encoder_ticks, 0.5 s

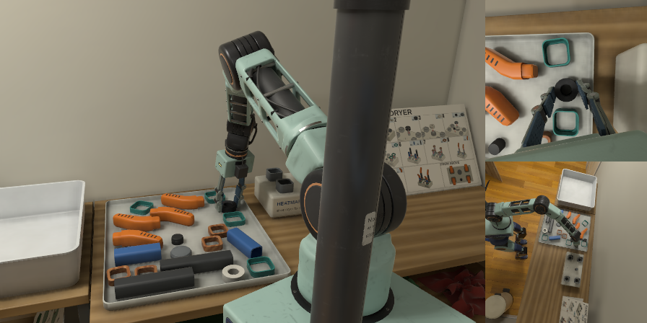R joints 6 61 -22 74 38 38 -41, 673 -204 30, 26 -2 -97, -5 -100 0, 51. Torso joints 419. Base. Camera -317 415 608, 77 -52 -35, -56 -83 1
2119,2738,1796,2892,2480,2479,1584,51,419,0,0,2048

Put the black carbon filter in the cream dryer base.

2120,2705,1785,2897,2466,2507,1590,41,419,0,0,2048
